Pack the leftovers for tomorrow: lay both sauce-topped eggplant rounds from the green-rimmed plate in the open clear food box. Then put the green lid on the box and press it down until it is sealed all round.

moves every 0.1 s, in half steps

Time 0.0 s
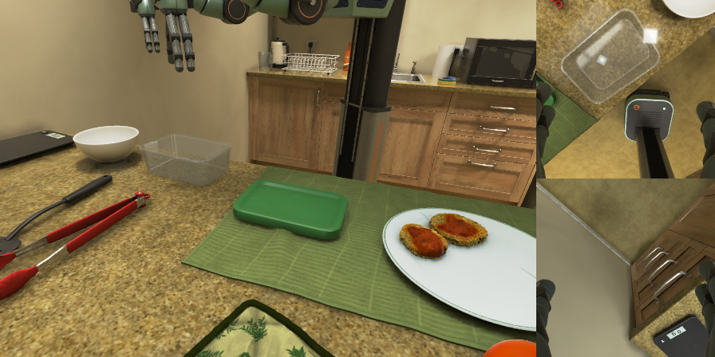C526 R402517539500600500541500409126t500425646i512574647m488574647e470485570 L451517430500600500458500591126t500575645i512426647m488426647e520486462

R503498502 L503498502
R503492502 L503492502
R504478501e497476498 L503478502e497476498
R503462500e497458498 L502462501e497458498
R503454500e498450499 L504454501e498450499
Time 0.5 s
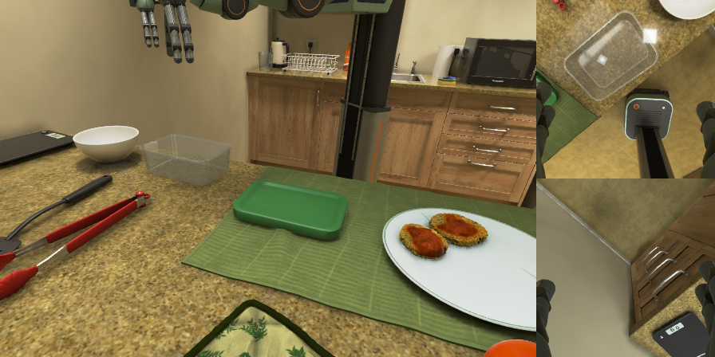C526 R401511538500600500541500409126t500425646i512574647m488574647e470482570 L450512430500600500458500591126t500575645i512426647m488426647e519482462

R506462502e498454499 L506462502e498454499
R505476504e498468499 L504474501e498468499
hold
R502498501 L502500501
hold
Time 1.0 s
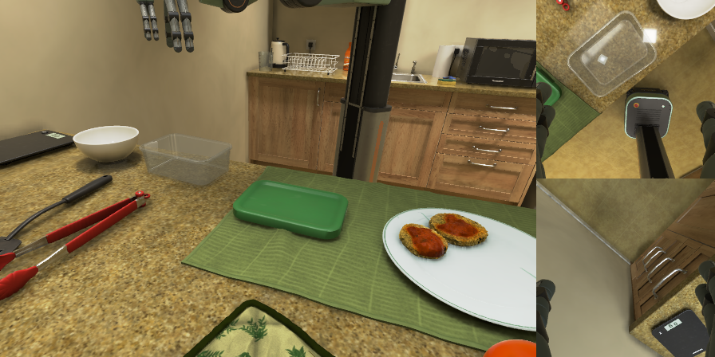C526 R402507539500600500541500409126t500425646i512574647m488574647e470476570 L451508430500600500458500591126t500575645i512426647m488426647e520476462

hold
hold
L514500495494508511500t500495500i500505500m500505500
L524508485489518521500
L540518470483530525500t500495500i500505500m500505500
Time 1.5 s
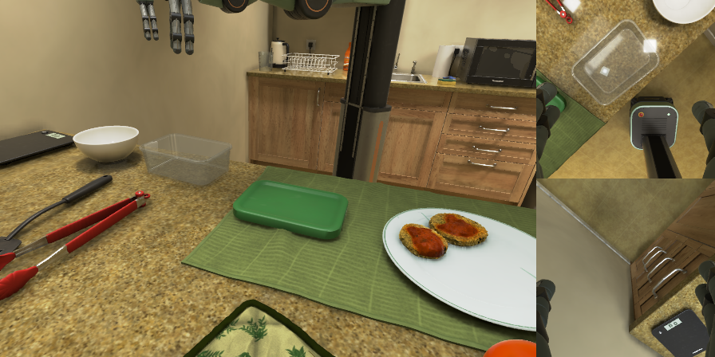C526 R402507539500600500541500409126t500425646i512574647m488574647e470476570 L453509428490599495466501594122t500570646i512431647m488431647e523482462

L553524457481542521500t500496500i500504500m500504500
L563530447482554507500t500497501i500502501m500502501
L570536435486566492500t500489503i500509502m500509502
L571536431492568484500t500499500i500501500m500501500
L571536431495568481500t500492501i500507501m500507501
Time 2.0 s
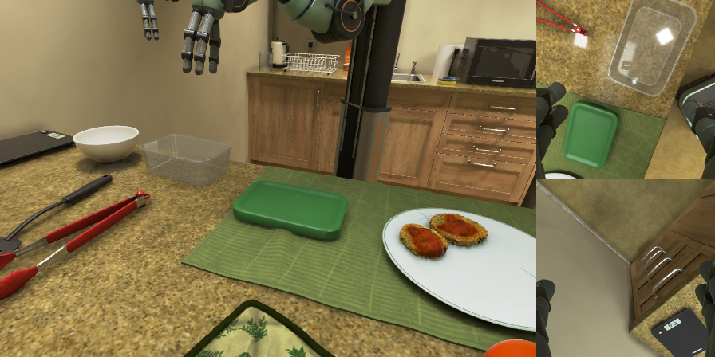C526 R402507539500600500541500409126t500425646i512574647m488574647e470476570 L470518412486599491520511597109t500563647i512437648m488437648e540494453

L571536433499568482500t500505498i500496499m500496499
L571536436502568481500i500497499m500497499
L574536436503570482500t500505498
R503498502 L576534440505568486500
L582536442506570489500
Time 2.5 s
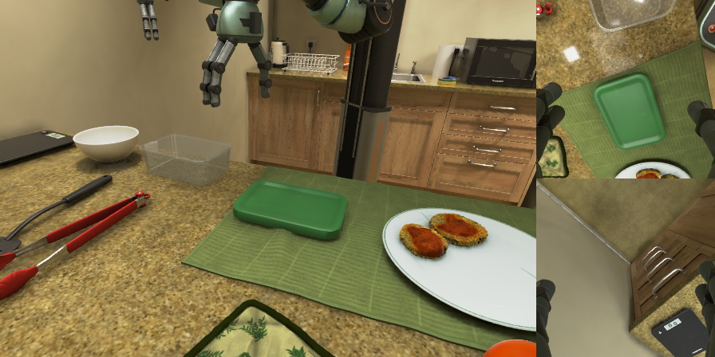C526 R402507538500600500541500409126t500425646i512574647m488574647e470476570 L489528395498600498574503568115t500566645i512435647m488435647e552492440

L584536446503570492500
L588534451500572497500
L591532456500572500500
L596532460500572500500
L596532463500572500500
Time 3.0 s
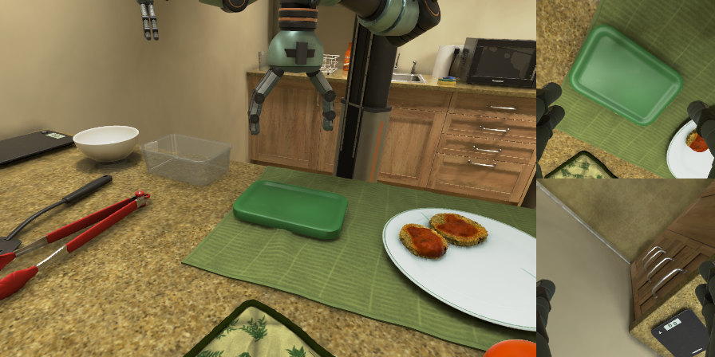C526 R402507538500600500541500409126t500425646i512574647m488574647e470476570 L512538382500600500600500509115t500567645i512435647m488435647e573492431

L594532463498570499500
L594532463498570499500
L595534465500572500500
L598534464500572500500
L598532467500572500500
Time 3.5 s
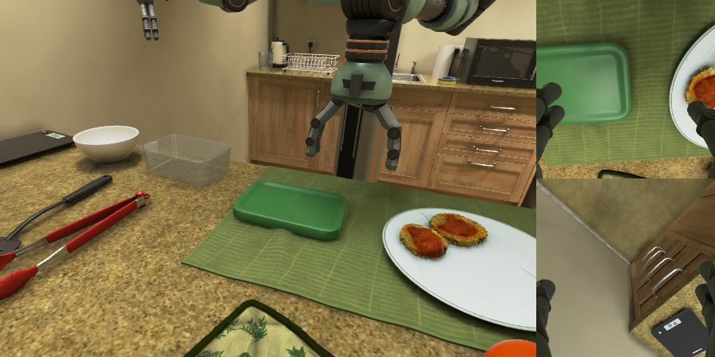C526 R402507538500600500541500409126t500425646i512574647m488574647e470476570 L537548371500600499585500447115t500567645i512435647m488435647e594485426

L597532471498570499500
L598532474498572499500
L599534475500572500500
L599534480500572500500
L599536485498572499500
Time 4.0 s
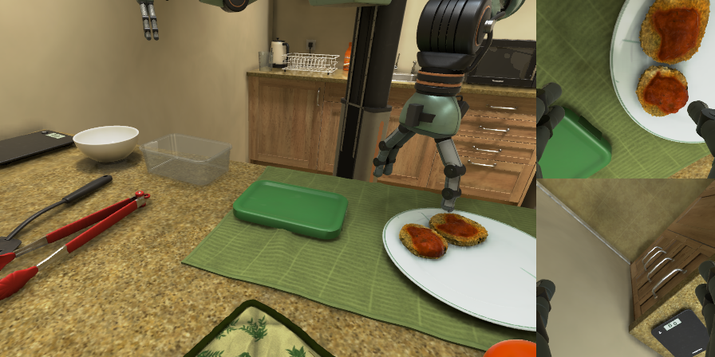C526 R402507538500600500541500409126t500425646i512574647m488574647e470476570 L563557364500600499536499407115t500567645i512435647m488435647e609476424

L597534489498568499500
L584530492500560500500
L566522495500548500500
L546514500500534500500
L524506501
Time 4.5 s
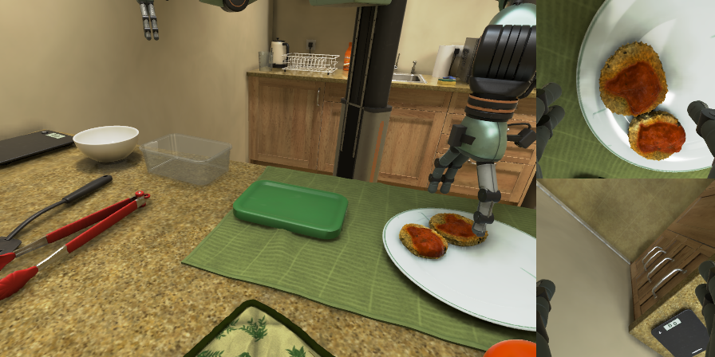C526 R402507538500600500541500409126t500425646i512574647m488574647e470476570 L580564361499600499493499400115t500567645i512435647m488435647e616471424

L510500503498506499500
hold
hold
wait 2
L501494506
hold
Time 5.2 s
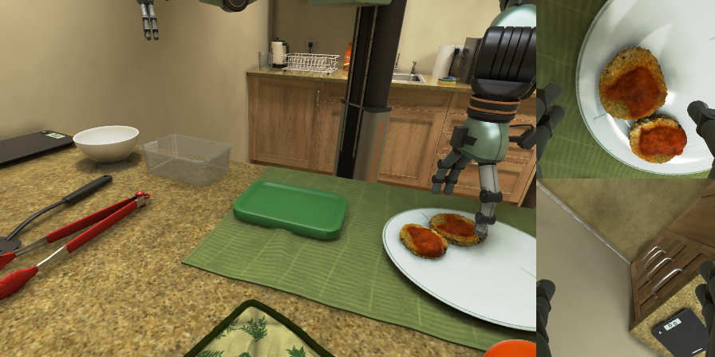C526 R402507538500600500541500409126t500425646i512574647m488574647e470476570 L580564361500600499492499400115t500567645i512435647m488435647e617470424

L502494507
hold
L502496504
hold
L502500504
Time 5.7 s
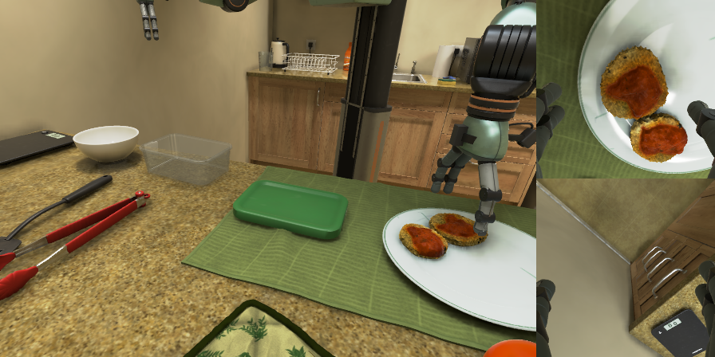C526 R402507538500600500541500409126t500425646i512574647m488574647e470476570 L580564362500600499492499400115t500567645i512435647m488435647e617469424

L502512504
L502524504500502500500
L502528504
L502528504500504500500
L502528504
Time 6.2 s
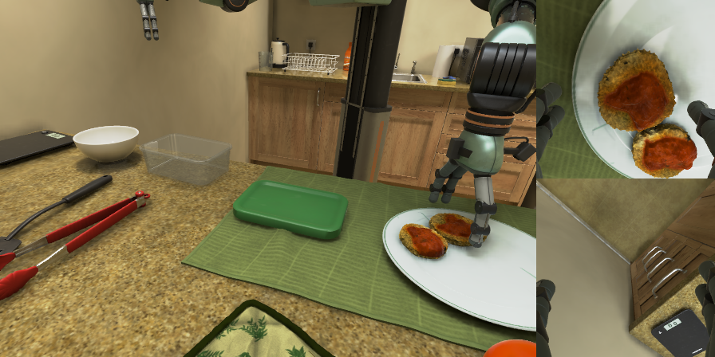C526 R402507538500600500541500409126t500425646i512574647m488574647e470476570 L581570362500600499491499400115t500567645i512435647m488435647e614477426

L502522504
L503510502
hold
hold
L502496507t500497500
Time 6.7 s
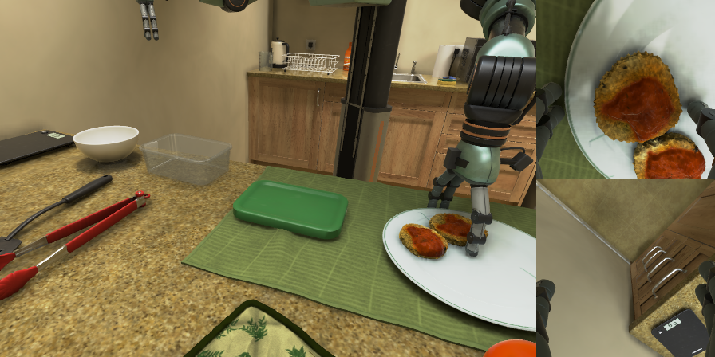C526 R402507538500600500541500409126t500425646i512574647m488574647e470476570 L581574362500600499490499401115t500567645i512435647m488435647e612480427

L503496510t500497501i500501500m500501500
L503496510t500493502i500504501m500504501
L501496508499502502500t500496500i500504500m500504500
L503496510
L501498511t500496499i500506499m500506499
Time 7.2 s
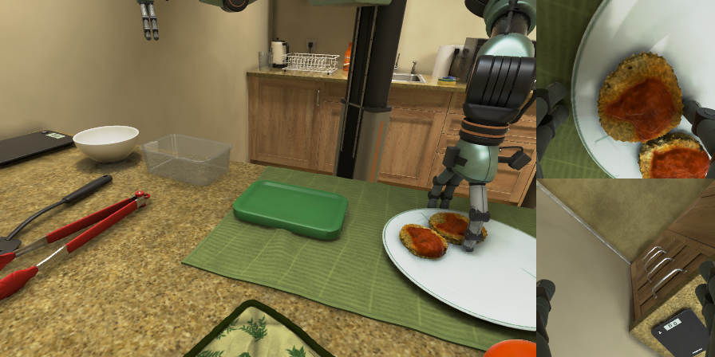C526 R402507538500600500541500409126t500425646i512574647m488574647e470476570 L581573363500600499489499401105t500561646i512439647m488439647e614478428

L501498511t500499499i500503499m500503499
L501498511t500495500i500504500m500504500
L501496508t500498500i500505500m500505500
L501496508t500494500
L503496510t500498500i500505500m500505500
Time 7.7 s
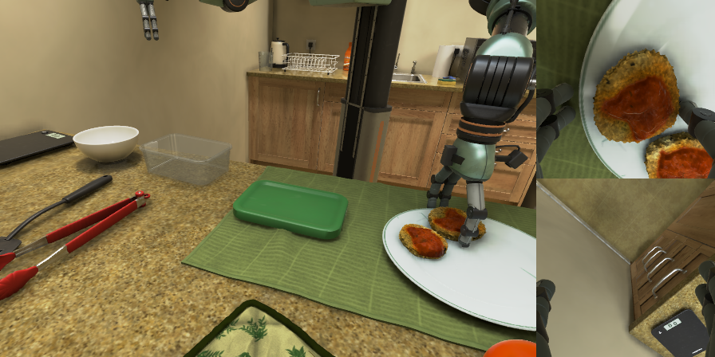C526 R402507538500600500541500409126t500425646i512574647m488574647e470476570 L581574365499600499489499401093t500556645i512446647m488446647e616477428

L503496510t500494500i500505500m500505500
L503496510t500493500i500505500m500505500
L503496510i500505500m500505500
L503496510t500493500i500505500m500505500
L500496510t500496500i500505500m500505500
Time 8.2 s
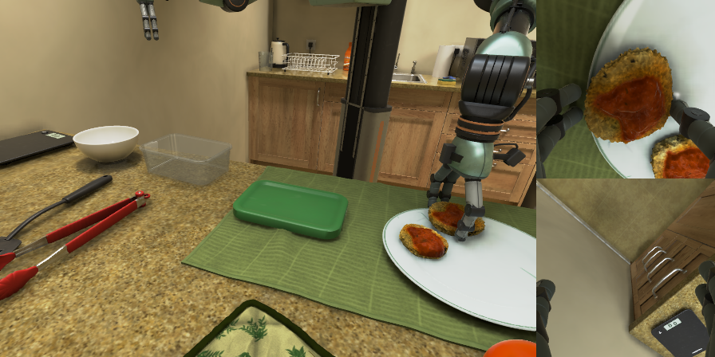C526 R402507538500600500541500409126t500425646i512574647m488574647e470476570 L582573367500600499489499401078t500548645i512453647m488453647e617476428

L501498511t500499500i500505500m500505500
L503498510t500496500i500505500m500505500
L503496510497500500500t500498500i500505500m500505500
L503496510t500493500i500505500m500505500
L503496510t500495500i500505500m500505500
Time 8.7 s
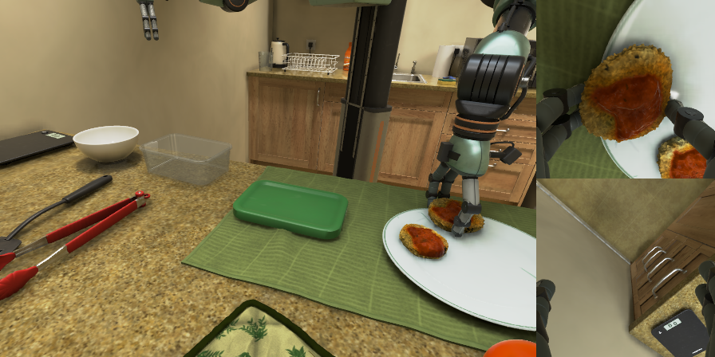C526 R402507538500600500541500409126t500425646i512574647m488574647e470476570 L582573368499600497489497401066t500543645i512460647m488460647e619474428

L503496510t500495500i500505500m500505500
L500496510497500500500t500495500i500505500m500505500
L501496511494498501500t500495500i500505500m500505500
L503494510492500501500t500495500i500505500m500505500
L503492510490500500500t500495500i500505500m500505500
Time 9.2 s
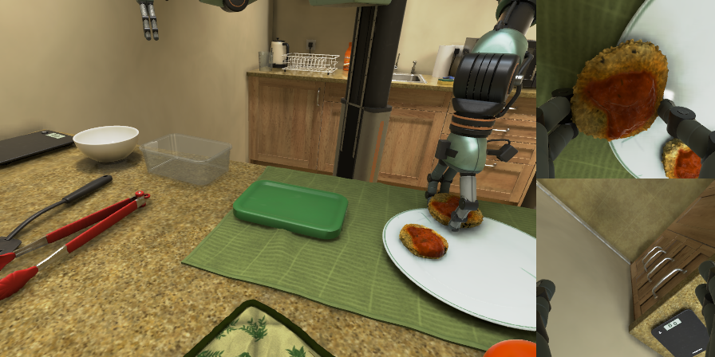C526 R402507538500600500541500409126t500425646i512574647m488574647e470476570 L582573370499600494490494401052t500536645i512467647m488467647e622470427

L503488510484500501500t500495500i500505500m500505500
L503482510480500503500t500495500i500505500m500505500
L503480510483500499500t500495500i500505500m500505500
L501482511488498496500t500495500i500505500m500505500
L500484510491498496500t500495500i500505500m500505500
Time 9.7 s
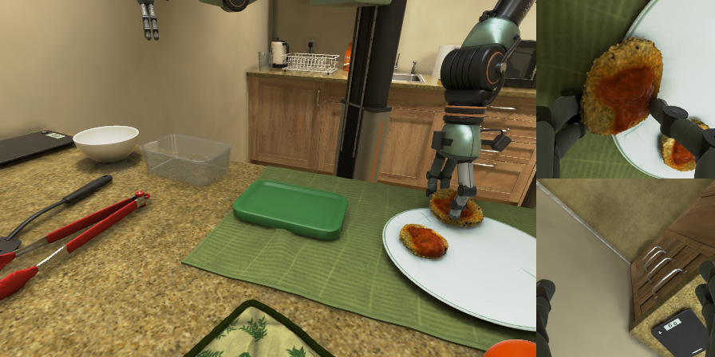C526 R402507538500600500541500409126t500425646i512574647m488574647e470476570 L582570371500598480490480402038t500529646i512474647m488474647e622455422

L500488507492498494500t500495500i500506500m500505500
L501490506495498494500t500495500i500506500m500505500
L501490506498498493500t500494500i500506500m500505500
L502488507498500493500t500494500i500506500m500506500
L502488507495498494500t500494500i500507500m500506500
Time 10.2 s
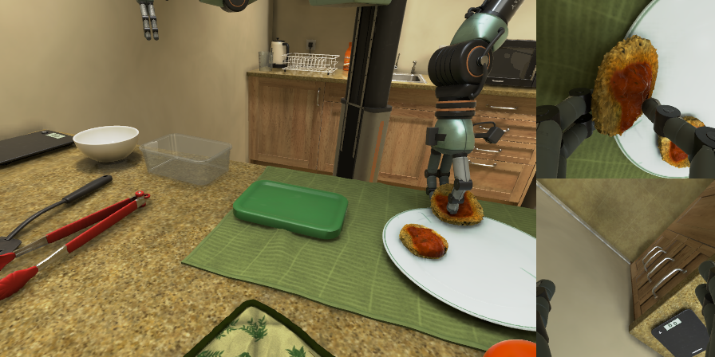C526 R402507538500600500541500409126t500425646i512574647m488574647e470476570 L582568372505597476490477403025t500523646i512480647m488481647e621453421

L502490507496498495500t500494499i500507499m500506499
L502490504t500493499i500508499m500506499
L500490503500500497500t500493499m500506500
L500488503499500494500t500496499i500504499m500502500
L501486506500498493500t500492497i500507497m500505498
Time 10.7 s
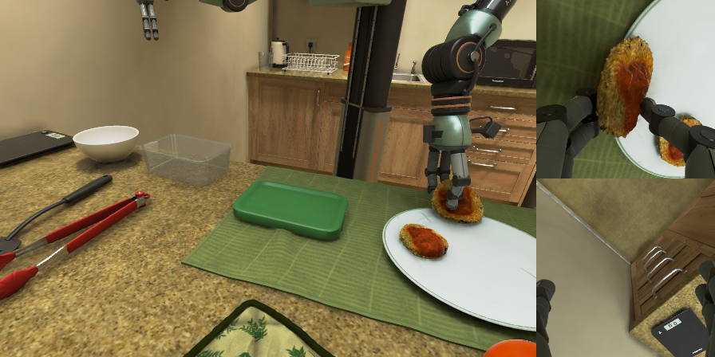C526 R402507538500600500541500409126t500425646i512574647m488574647e470476570 L582567372510596474490475404017t500520647i512485648m488486647e620452420

L502480504499498492500t500489496i500510496m500507497
L502472504498496486500t500488496m500508497
L500466503498496483500m500506498
L499474504499496489500
hold
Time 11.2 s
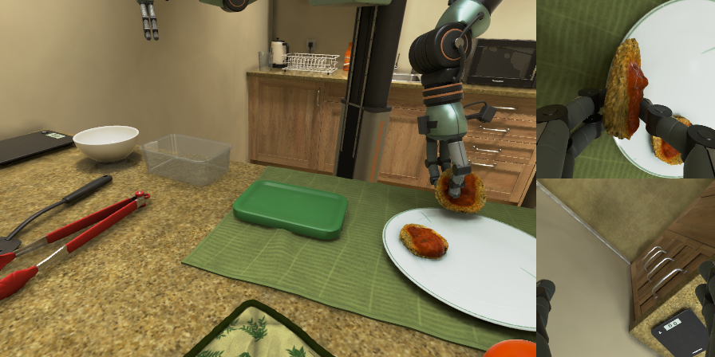C526 R402507538500600500541500409126t500425646i512574647m488574647e470476570 L581561372521594474490475404010t500516645i512488646m488489646e618451419

hold
hold
hold
hold
L505496504
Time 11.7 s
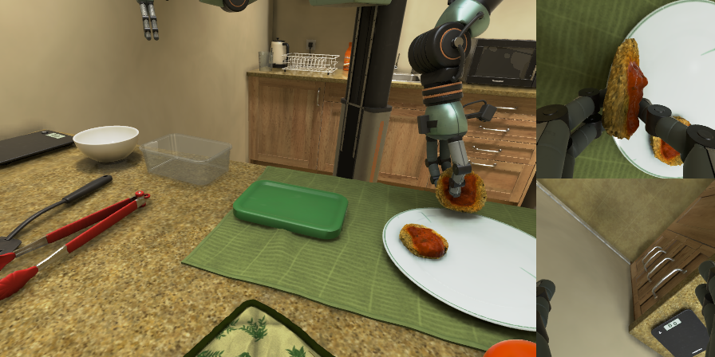C526 R402507538500600500541500409126t500425646i512574647m488574647e470476570 L582561373521594474490475404010t500516645i512488646m488489646e619451419

hold
Li500507498
hold
Li500507498
hold
L498494506
L481488511499496502500
L464482518498490503500
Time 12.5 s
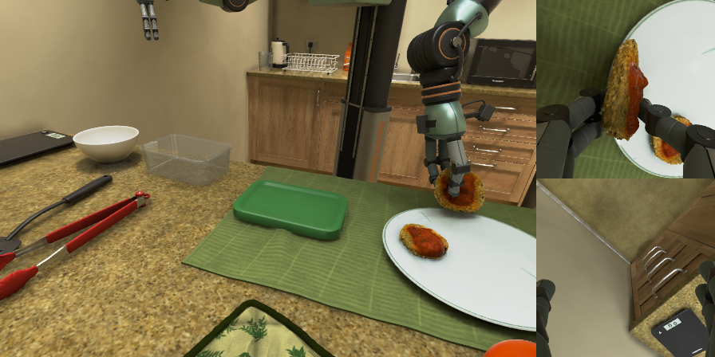C526 R402507538500600500541500409126t500425646i512574647m488574647e470476570 L580561373521594474491475403009t500515645i512489646m488490646e619453420

L439474524498484506500
L423470532497480508500
L410466535497478508500
L407464532497476508500
L401464530498474509500m500505499
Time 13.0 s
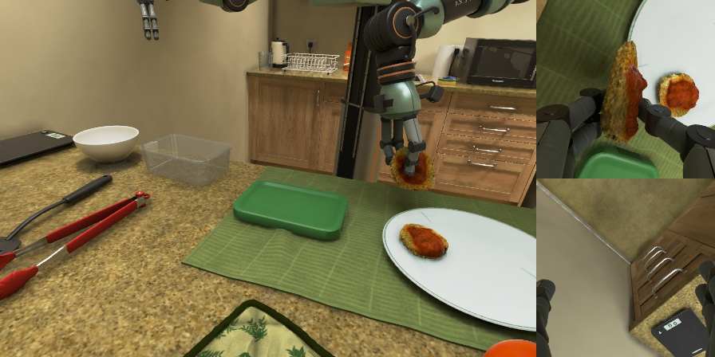C526 R402507538500600500541500409126t500425646i512574647m488574647e470476570 L560554380520595476511474404009t500515645i512489646m488490646e617474427

L404464527497474508500
L402464523497476508500
L400462522497476508500t500491497i500507498m500505498
L403464521497476508500
L402462523496474509500
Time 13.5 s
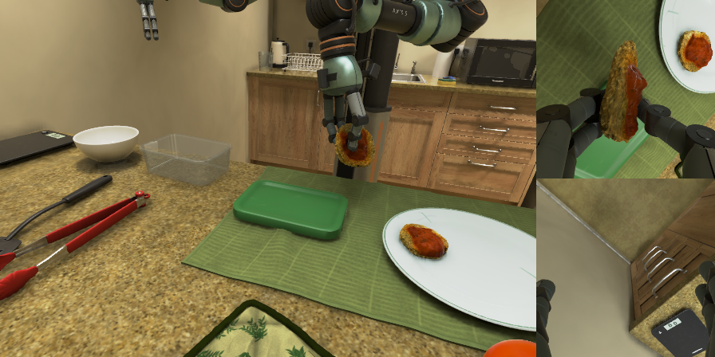C526 R402507538500600500541500409126t500425646i512574647m488574647e470476570 L534545386518596478533473410008t500515645i512489647m488490646e595495434

L402462526496474509500i500508497m500505498
L405464528494476511500
L407464532492476514500
L410464535489476514500
L407460540489476517500
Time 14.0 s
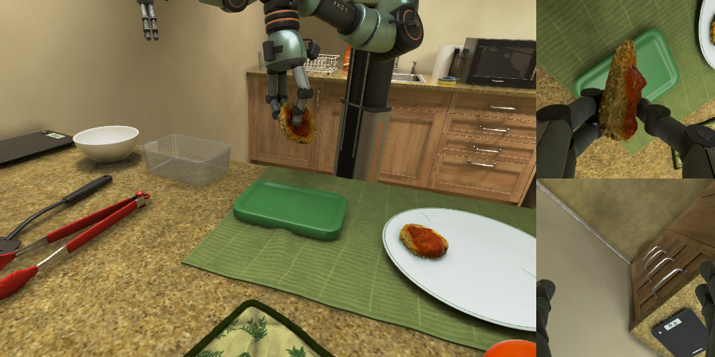C526 R402507538500600500541500409126t500425646i512574647m488574647e470476570 L508536393513596477556474421008t500515646i512489647m488491646e569502443

L410462542491478518500
L409462544494478518500
L412462543498476516500
L413462544500476513500
L413462544503476510500
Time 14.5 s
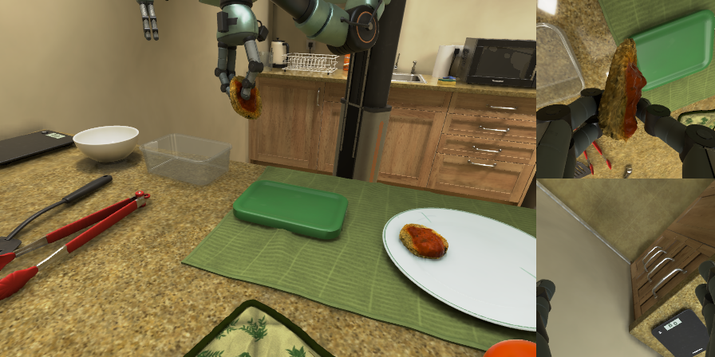C526 R402507538500600500541500409126t500425646i512574647m488574647e470476570 L484527404504597475575480437007t500515645i512489647m488491646e547500453

L410462545506474505500
L414462543509474502500
L418462541510476500500
L428466535510478497500
L448474526506484495500
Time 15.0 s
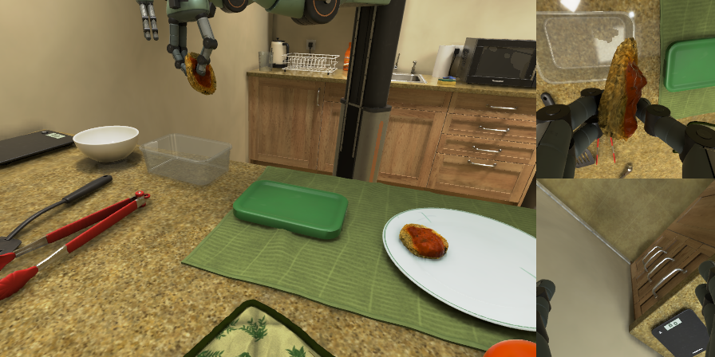C526 R401507539500600500541500409126t500425646i512574647m488574647e470476570 L461518415509598483587484454007t500515645i512489646m488491646e525483459

L472484517505492494500
L491492508502496497500
L499496504
hold
hold
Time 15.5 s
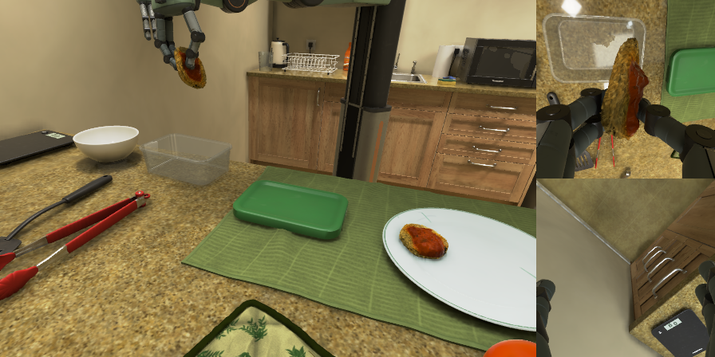C526 R402507539500600500541500409126t500425646i512574647m488574647e470476570 L457516417512598486589483457007t500515645i512490646m488491646e521476460

hold
hold
L504498501
L504498498
hold
hold
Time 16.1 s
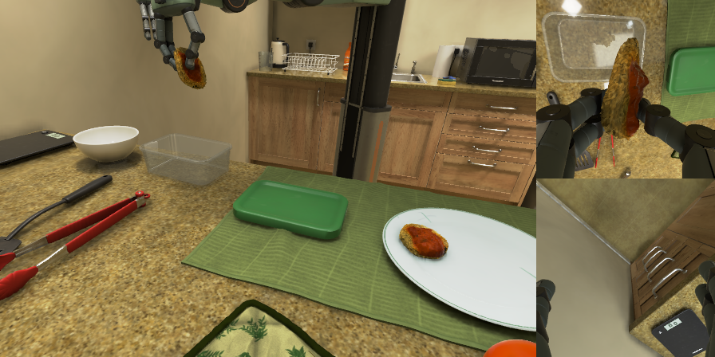C526 R402507539500600500541500409126t500425646i512574647m488574647e470476570 L457516417512598486589483457007t500515645i512490646m488491646e521476459

hold
R503502502 L503500502
R503512502e498506499 L503510502e497504498
R503526502e497522498 L505524504e497520498
R502538501e497534498 L503538502e497532498
R502548501e498540499 L502548501e497538498
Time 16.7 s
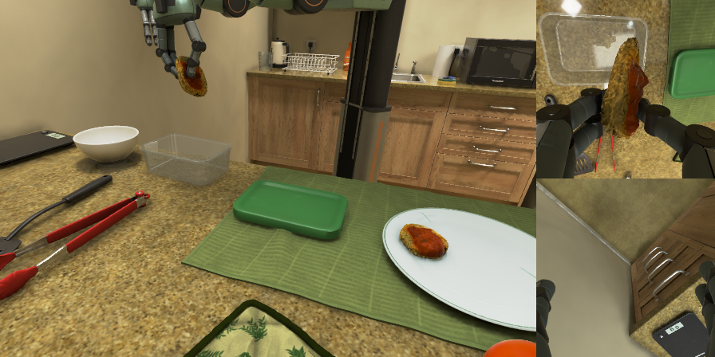C526 R402513539500600500541500409126t500425646i512574647m488574647e470481570 L457522417512598486589483457007t500515645i512490646m488491646e521481459

R502552501e498542499 L502552501e498538499
R504546501e498540499 L503546502e498538499
R504540501e498538499 L503540502e497536498
R504540501e498538499 L505540504e497536498
R503540502e498536499 L503538502e497534498
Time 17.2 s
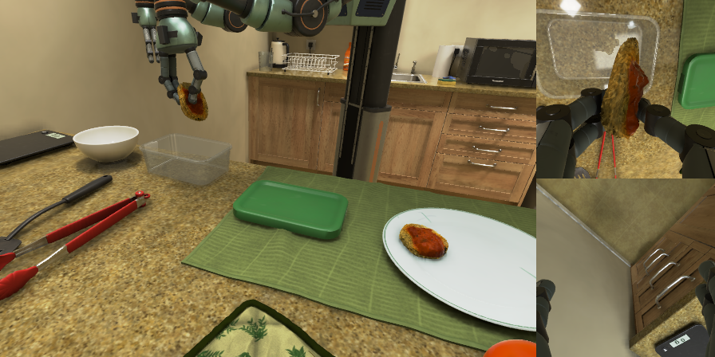C526 R402525538500600500541500409126t500425646i512574647m488574647e471493570 L457535417512598486589483457007t500515645i512490646m488491646e521493459

R503538502e496536499 L503536502e497532498
R503538502e496536499 L503538502e497532498
R502536501e497532498 L503536502e497532498
R503538502e497534498 L504538501e497532498
R503532502e497532498 L504530501e495530496
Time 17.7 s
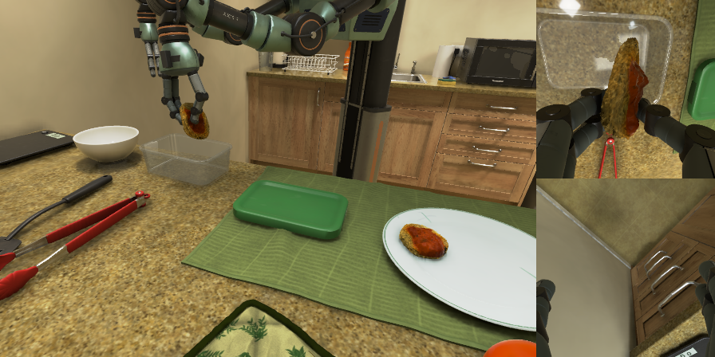C526 R402536539500600500541500409126t500425646i512574647m488574647e471504570 L457545417512598486589483457007t500515645i512490646m488491646e521504459

R503524502e494530498 L504524501e495528496
Re494514498 Le494514498
hold
hold
R504500501
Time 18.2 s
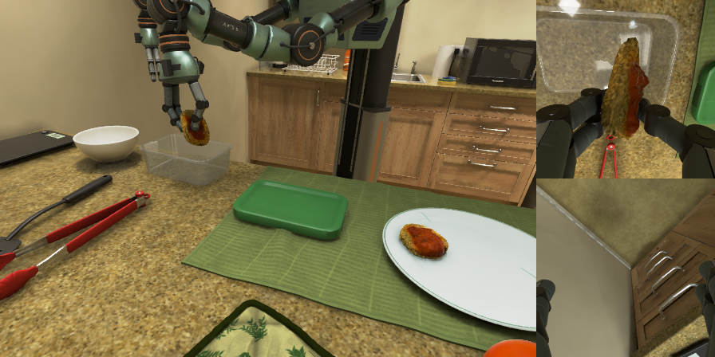C526 R402539539500600500541500409126t500425646i512574647m488574647e470508570 L457548417512598486589483457007t500515645i512490646m488491646e521508459

L503500502
hold
hold
L502514501
L502532501
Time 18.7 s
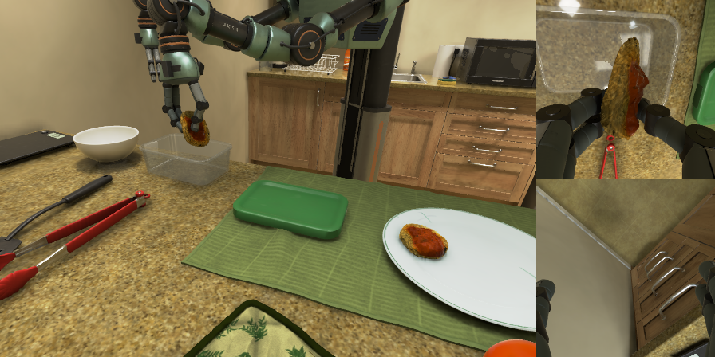C526 R402539538500600500541500409126t500425646i512574647m488574647e470508570 L457549417512598486589483457007t500515645i512490646m488491646e521508459

L503550502
L502554501502500501500
L502556501
L502552501
L503540502500500500500
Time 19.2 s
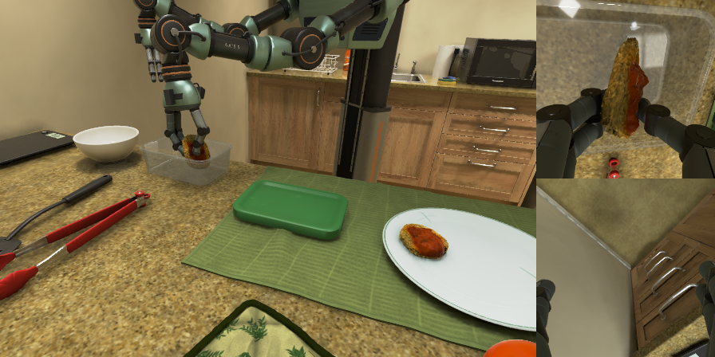C526 R402539538500600500541500409126t500425646i512574647m488574647e470508570 L457564417512598487589483457007t500515645i512490646m488491646e522510460

L503528502
L502520501
R503498502 L503516502
L503510502t500498498i500500499m500498500
Lt500510500i500487501m500486501
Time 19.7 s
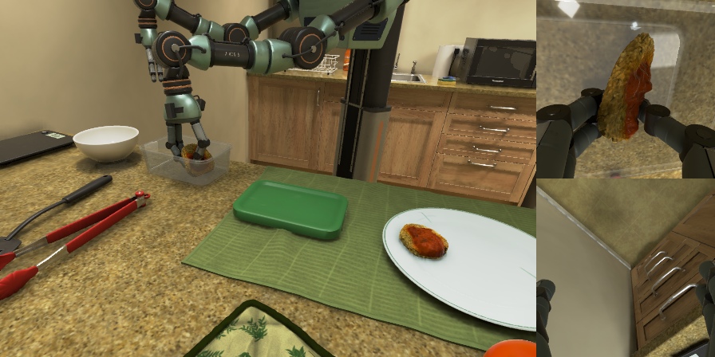C526 R402539539500600500541500409126t500425646i512574647m488574647e470508570 L457570417512598487589483457008t500515645i512489646m488490646e522510460

Lt500517500i500479500m500479500
Lt500518500i500481500m500481500
Lt500511500m500488500
Lt500504500m500495500
hold
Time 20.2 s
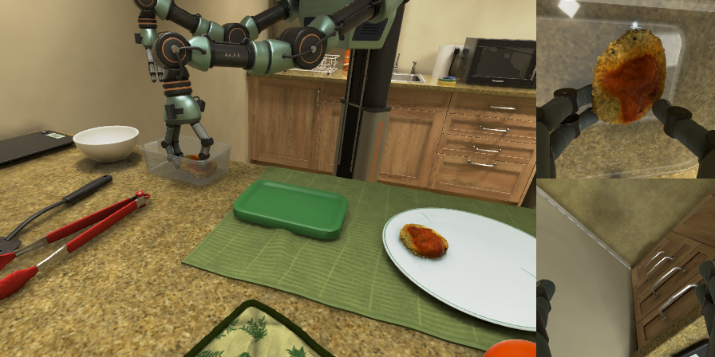C526 R402539539500600500541500409126t500425646i512574647m488574647e470508570 L456570417512598487589483457048t500533645i512468647m488468647e522510460

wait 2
Li500501500
hold
L504486501t500504500i500497500m500496500
L504466501i500496500
L507440500
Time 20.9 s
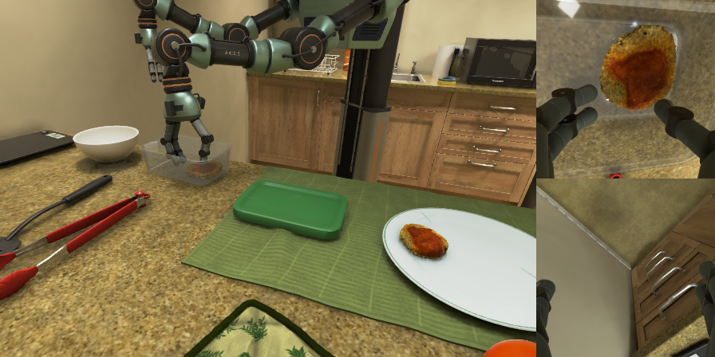C526 R402539539500600500541500409126t500425646i512574647m488574647e470508570 L456567417512598487589483457053t500536645i512466647m488465646e522510460

L508418499
L522422484499500502500t500508500i500492500m500492500
L549444459498500506500t500516500i500484500m500484500
L572472439498500509500t500523500i500477500m500477500
L582490429497502510500t500519500i500479500m500480500
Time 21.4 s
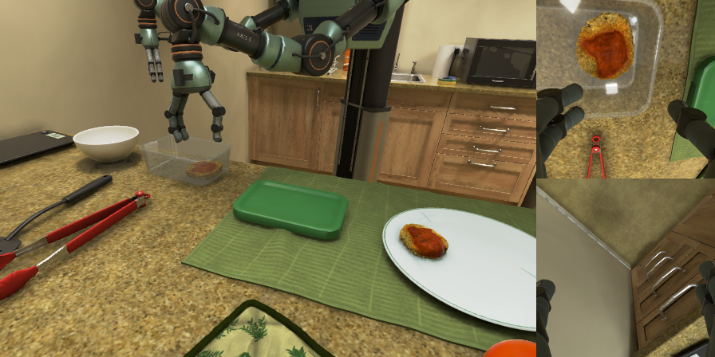C526 R401540539500600500541500409126t500425646i512574647m488574647e470508570 L465552409508599485589486457085t500552646i512450647m488450647e528515454

L582498429497502510500t500513500
L581502431497502508500
L582500429
L582500432502500501500m500499500
L583500438506500499500
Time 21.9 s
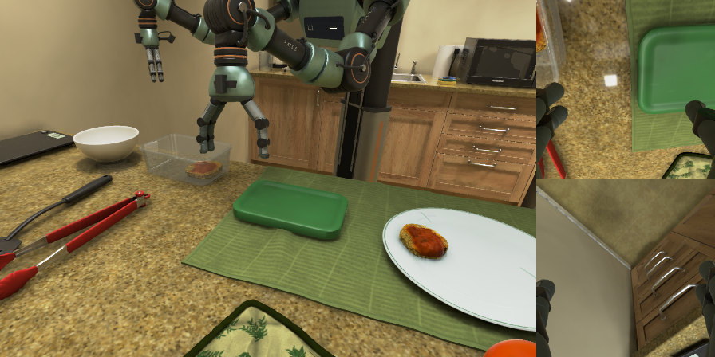C526 R402539539500600500541500409126t500425646i512574647m488574647e470508570 L486552390502599484589491456110t500565646i512437647m488437647e547521441

L587502438508500496500
L589504442509500494500
L593506445511500496500
L593504450510500497500
L595504455508500499500
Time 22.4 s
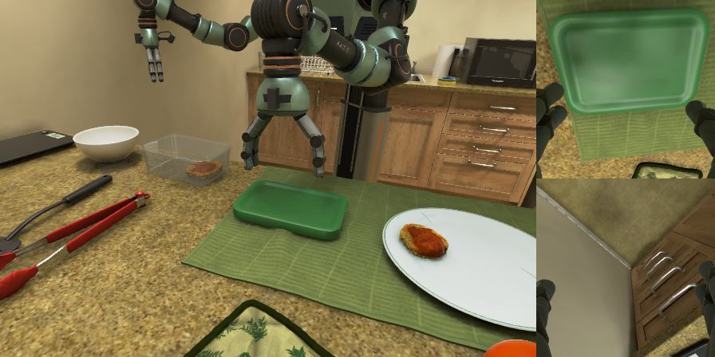C526 R402539538500600500541500409126t500425646i512574647m488574647e470508570 L509554374505600492589492455111t500565646i512437647m488437647e565517428

L594506456507502500500
L595506455
L598508457503500502500
L596512460503500502500
L598516461503502502500
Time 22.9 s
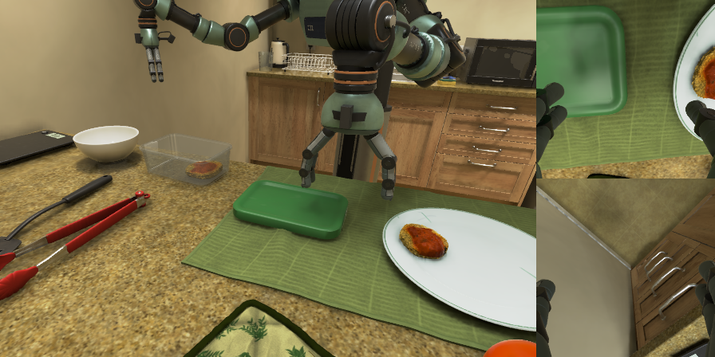C526 R402539538500600500541500409126t500425646i512574647m488574647e470508570 L534557362504600497589495454111t500565646i512437647m488437647e586510421

L595518465503502502500
L596522467502500504500
L586522473502500504500
L571518479
L553514487502500501500
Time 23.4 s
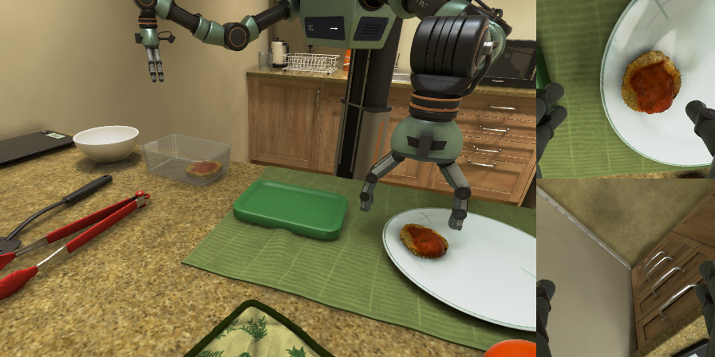C526 R402539538500600500541500409126t500425646i512574647m488574647e470508570 L556563353501600499588499453111t500565646i512437647m488437647e602501418

L532508494
hold
hold
hold
hold
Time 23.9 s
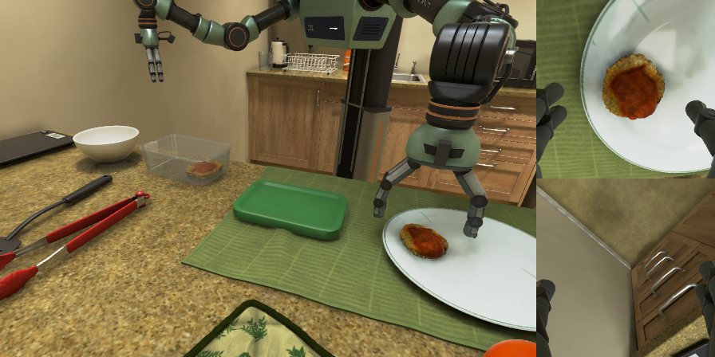C526 R402539538500600500541500409126t500425646i512574647m488574647e470508570 L560564351501600500588499453111t500565646i512437647m488437647e603500418

hold
L501496506
hold
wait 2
L501510506t500497500i500501500m500501500
L501522506t500494501i500503501m500504501
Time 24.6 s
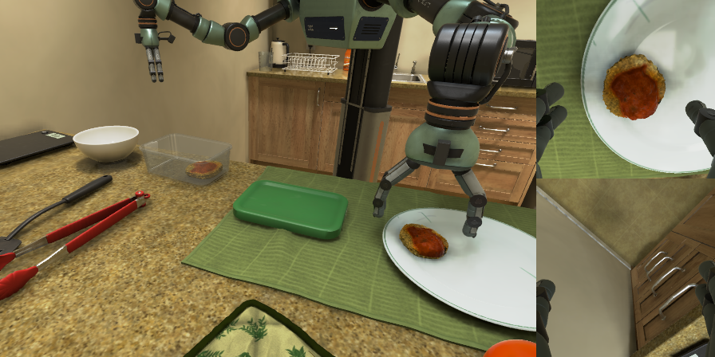C526 R402539538500600500541500409126t500425646i512574647m488574647e470508570 L560565352501600500588499453110t500564646i512437647m488437647e603500419

L501530506500502500500t500498500i500501500m500501500
L501530506t500496500i500503500m500503500
L501528506t500494501i500505501m500505501
L501522506t500500499i500501499m500501499
L498512506t500502500i500500499m500500499
